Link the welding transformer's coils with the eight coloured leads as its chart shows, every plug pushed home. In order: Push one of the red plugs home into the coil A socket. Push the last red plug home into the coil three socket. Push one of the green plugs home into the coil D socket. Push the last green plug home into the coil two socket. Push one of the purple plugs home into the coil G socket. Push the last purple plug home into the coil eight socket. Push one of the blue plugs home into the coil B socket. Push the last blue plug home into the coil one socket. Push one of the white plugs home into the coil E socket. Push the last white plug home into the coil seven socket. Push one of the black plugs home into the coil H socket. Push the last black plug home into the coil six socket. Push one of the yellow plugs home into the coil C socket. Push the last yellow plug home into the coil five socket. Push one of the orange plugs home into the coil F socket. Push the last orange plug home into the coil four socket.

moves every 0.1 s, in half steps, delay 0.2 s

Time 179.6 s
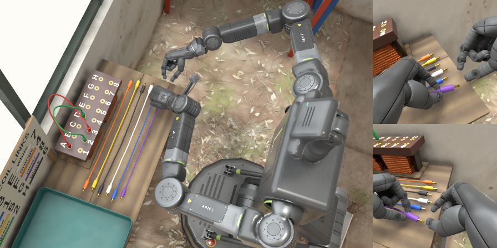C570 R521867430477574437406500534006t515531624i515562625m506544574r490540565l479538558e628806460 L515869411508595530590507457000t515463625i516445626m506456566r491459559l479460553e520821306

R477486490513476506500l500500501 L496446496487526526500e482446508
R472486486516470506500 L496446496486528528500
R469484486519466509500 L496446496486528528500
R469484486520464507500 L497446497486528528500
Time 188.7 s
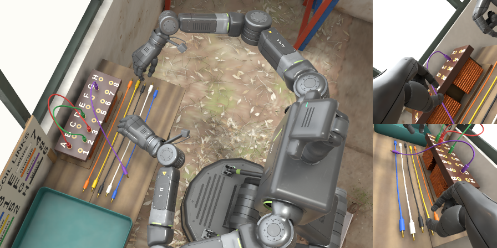C570 R498857421502597475420486441006t515532625i515562625m506544574r490540566l479539560e592813451 L483840364452584526556552436002t515465625i516440625m507457574r490460566l478461559e514818257

R485500388497506492500e467498483 L504520453523472480500t500495500i501504500
R482500382497508492500e458500478 L503520455523472480500t500495500i501504500
R479500382497508492500 L503520455524472479500t500496500i501505500
R477502382495508490500 L507522456524472479500i500504500
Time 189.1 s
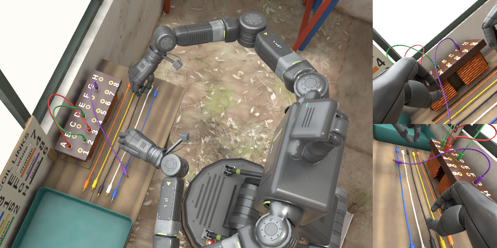C570 R495857401506596473417490445005t515532625i516562625m506544574r490540566l479539560e586813448 L484844356458585531574552458000t515459625i516445625m507456574r490460566l478461559e519825251

R471502383497508492500 L506522454524472479500t500495498i500504498
R465504383497508492500 L507524456524472479500t501490497i501509497m500500497r500500497l501500498
R461504387497508492500e430500440 L506526454524474479500t501493498i501505498e527518470
R458506388498508490500e428496433 L506526454523472480500m500500497r500500497l501500497e527516470
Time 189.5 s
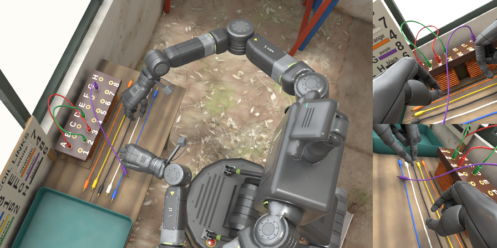C570 R489858378511595470414494450006t515532625i516562625m506544574r490540566l479539560e574814440 L485849347464585539587545481000t515458625i516447625m507456573r490460565l479461559e525831245

R456506391497508492500e431498425 L505526456523472480500m500500497r500499497
R458514398497508492500e439504421 L506526457524472479500m500500497l500499498
R462524410497506495500 L507526456524472479500t501495498i501504499
R474536436498504496500 L507528456524472479500
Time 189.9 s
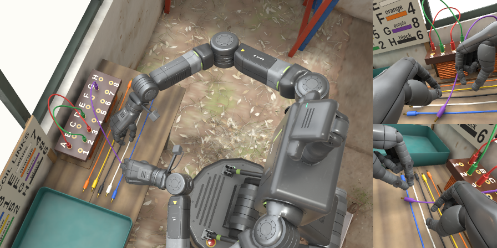C570 R481860357516593467411499454006t515532625i516562625m506544574r490540566l479539560e561814425 L486854339468583546594534505000t515457625i516446626m507456569r490459561l479461556e530834240

R487544464 L509528457524472479500t500496498
R495532488 L509526457524472479500
R501514496 L508526459523474480500
L505534464523474480500
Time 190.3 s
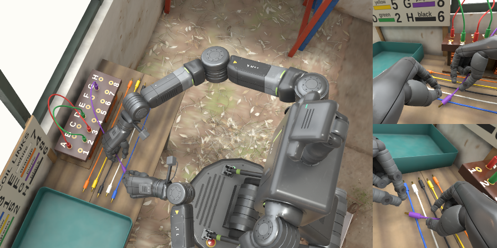C570 R477868347517593467410501456006t515532625i516562625m506544574r490540566l479539560e557818416 L488860330470579554595517528000t515458624i517446626m507456568r490459561l479460555e537837234

L501544472520476480500e525510484
L497550495513484488500e514514502
L494546513
L495530517501498499500
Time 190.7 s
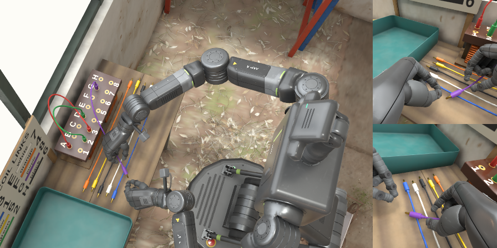C570 R477868347517593467410500456006t515532625i516562625m506544574r490540566l479539560e557818416 L488868325471574560590501543000t515458624i517446626m507456568r490459561l479460555e542839231

hold
hold
Li500503499
hold
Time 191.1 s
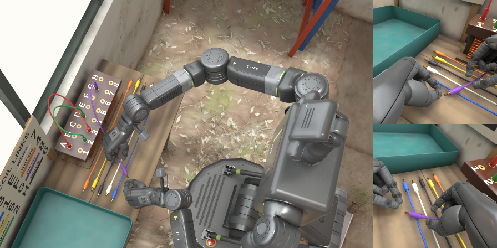C570 R477868347517593467410500456006t515532625i516562625m506544574r490540566l479539560e557818416 L487872327471574560590500544000t515458624i517446626m507456568r490459561l479460555e542841233

L501498501
hold
R502496504 L500498506
Lt501496499
Li501503499
R503498503
Lt500496498
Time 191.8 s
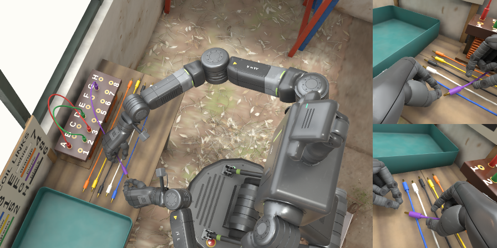C570 R477868348517593467410500456006t515532625i516562625m506544574r490540566l479539560e557818416 L487872328471574560590500544000t515458624i517446626m507456568r490459561l479460555e542842233

hold
L500500508499498501500
L494506524499492501500
R504500498499498504500 L492514536500490500500
R507506493495494509500 L493518529500492500500
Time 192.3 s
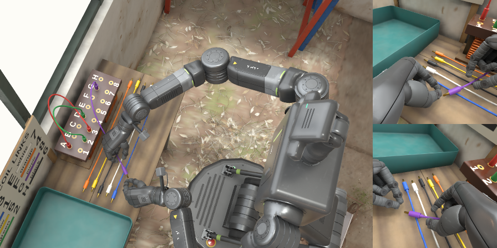C570 R477868348517593467410500456006t515532625i516562625m506544574r490540566l479539560e557818416 L486873330469574559588500547000t515458624i517446626m507456568r490459561l479460555e542843236

R512512487492490515500 L498518514
R515518481491488516500 L502516504
R513518482491488516500 L503514500
R509520490495492512500 Lt500497499
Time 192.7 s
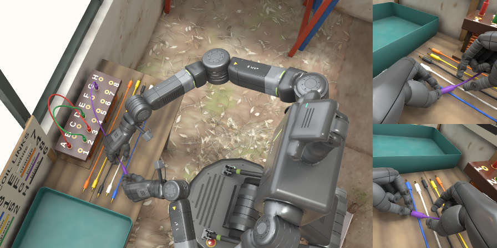C570 R478870345511592464413491451006t515532625i516562625m506544574r490540566l479539560e559822417 L485877333467574558587500549000t515458624i517446626m507456568r490459561l479460555e542847241

R505518497496496507500 Lt501494498i501506498
R503518500 Lm500500499r500499499l500500499
R501514501 Lt500493499m500499498r500499498l500500498
R500506500 Li500506498
